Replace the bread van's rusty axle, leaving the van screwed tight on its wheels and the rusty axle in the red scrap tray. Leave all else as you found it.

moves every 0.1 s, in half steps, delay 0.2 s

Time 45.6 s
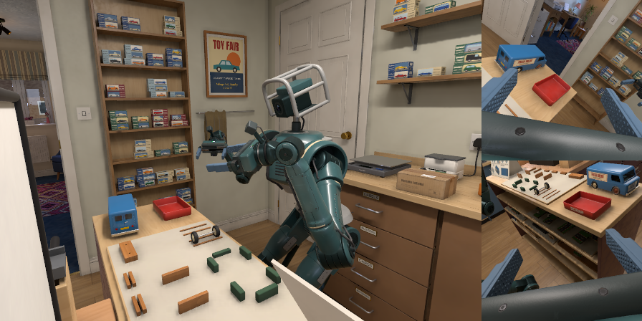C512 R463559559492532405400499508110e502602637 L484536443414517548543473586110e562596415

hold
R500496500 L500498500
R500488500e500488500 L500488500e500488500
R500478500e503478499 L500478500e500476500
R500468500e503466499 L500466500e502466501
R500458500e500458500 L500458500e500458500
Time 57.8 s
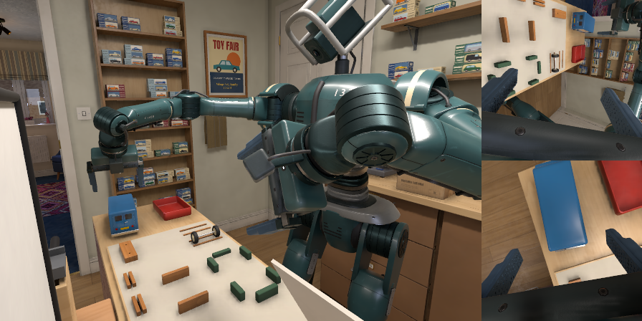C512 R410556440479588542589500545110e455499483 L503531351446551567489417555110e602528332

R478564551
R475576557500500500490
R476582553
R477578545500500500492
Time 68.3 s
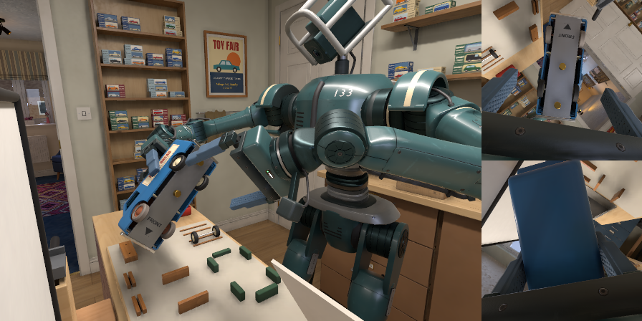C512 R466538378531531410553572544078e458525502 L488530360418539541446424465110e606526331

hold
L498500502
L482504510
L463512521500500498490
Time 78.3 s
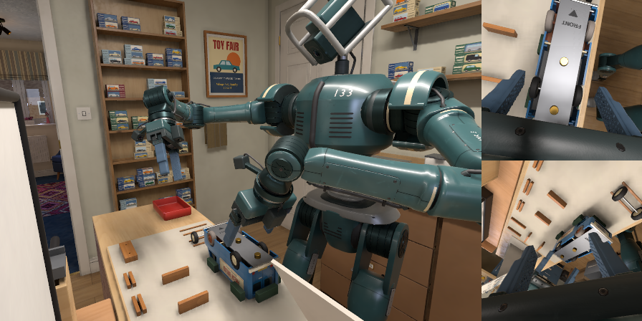C512 R461543408521588457517541590064e456508506 L505565380469585544583501556087e592530334

R582540468535526507500 L554480419502500500500e568472492
R582538468533526511500e511492386 L552476419502500500500
R582540468532526513500 L552480421504500501500
R573540468527526510500 L545480430
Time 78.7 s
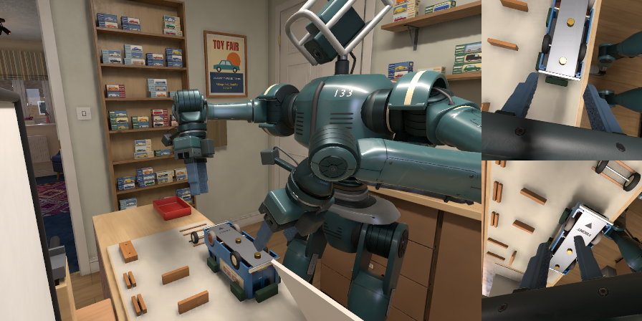C512 R479551401510597479532517593028e455504486 L516559363468583545583502556060e608524331

R557540468519526507500 L536486445502500500500
R541542470512522504500 L521490467
R526540472504518501500 L508496487
R515530480500512500500
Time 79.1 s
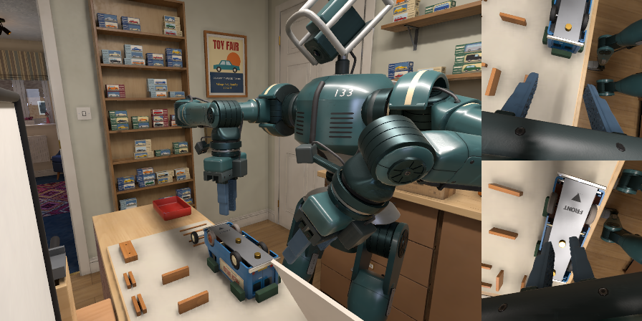C512 R494560394500600498549502587021e461505463 L527555348467582547583501556060e618521331

L500500500
R500502498
hold
hold
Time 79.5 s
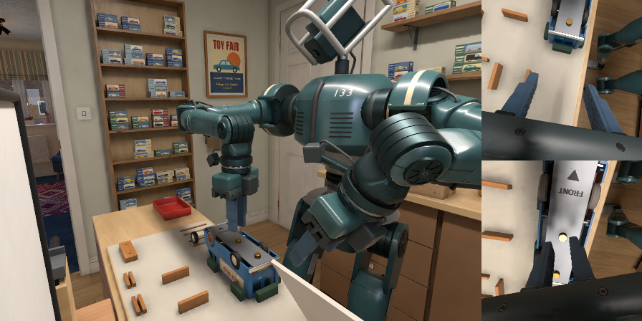C512 R498567390499600500556501583021e464508457 L528554346467582547583501556060e619521331

hold
hold
L498502500
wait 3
R502520500500500498500
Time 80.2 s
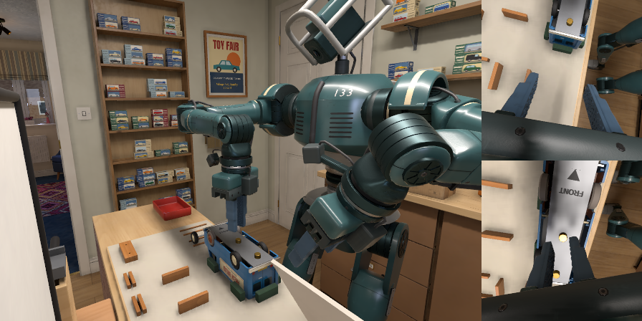C512 R498567390499600500556501583021e463508457 L527555346467582547583501556060e619521331

R504538499
R502540500
R502528500
R500516500
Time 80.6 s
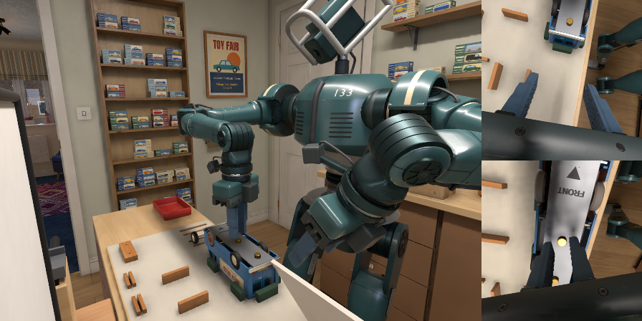C512 R499572390500600500556500583021e464510457 L527555346467582547583501556060e619521331

hold
hold
R500498500500500500479
hold
R500500500
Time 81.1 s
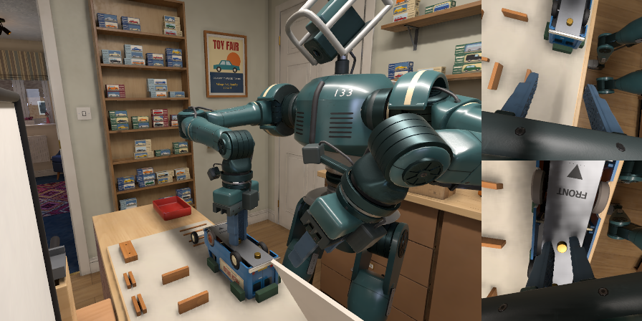C512 R499575390500600500556500583021e464512457 L527555346467582547583501556060e619521331

hold
R500500500500494500500
R500500500500454500500
R500500500500412500500
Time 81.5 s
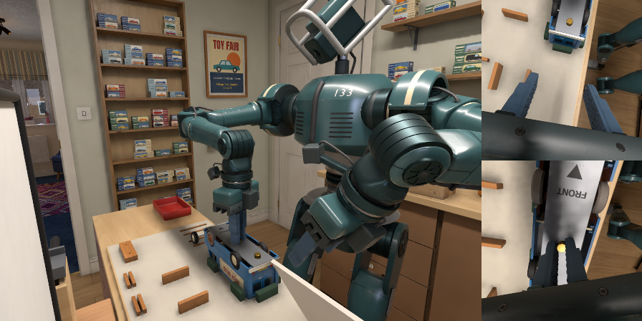C512 R499575390500600500556500583011e464512457 L527555346467582547583501556060e619521331

R500500500500392500500
R500500500500388500500
R500500500500388500500
R500500500502390500500
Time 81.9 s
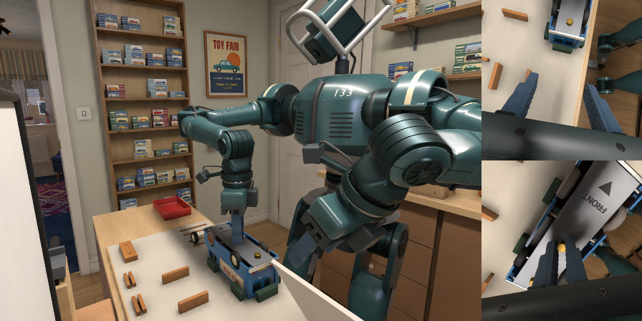C512 R499575390500600500505500600011e464512457 L527555346467582547583501556060e619521331

R500500500502390500500
R500500500500388500500
R500500500500388500500
R500500500500388500500e500488498
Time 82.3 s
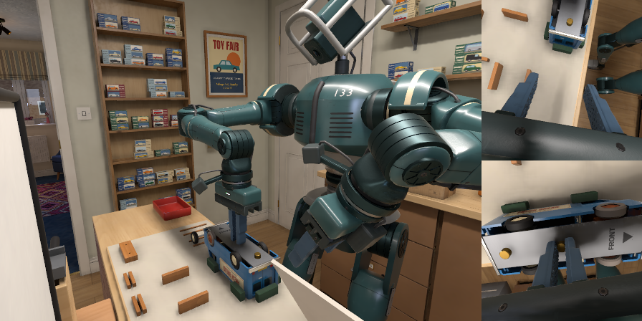C512 R499575390500600500430500571011e464511456 L527555346467582547583501556060e619521331

R500500500500388500500
R500500500500388500500
R500500500500388500500
R500500500500388500500
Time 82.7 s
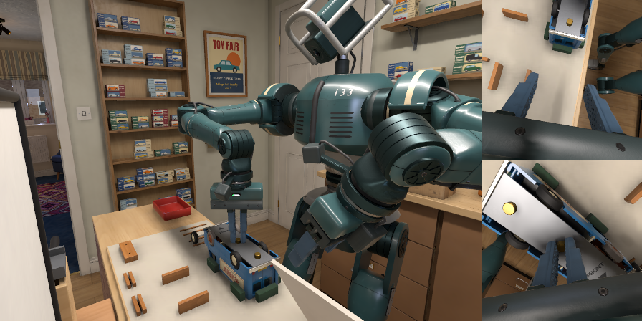C512 R499575390500600500400500495011e464509456 L527555346467582547583501556060e619521331

R500500500500388502500
R500500500500388502500
R500500500500388500500
R500500500500390500500
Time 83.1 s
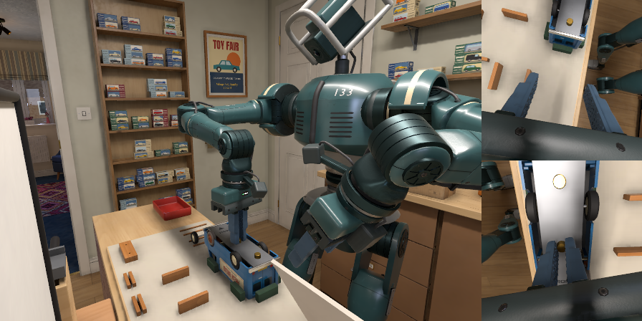C512 R499574390500600500437500422011e464508456 L527555346467582547583501556060e619521331

R500500500500390500500
R498500500500388500500
R498500500500388500500
R498500500500390500500
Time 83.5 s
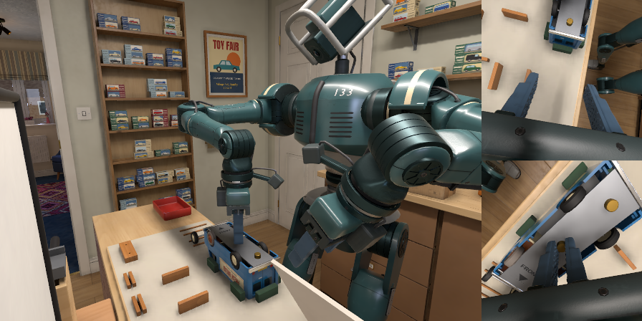C512 R499574390500600500505500400011e464508456 L527555346467582547583501556060e619521331

R500500500500388500500
R500500500500388500500
R500500498500388500500
R500500498500396500500
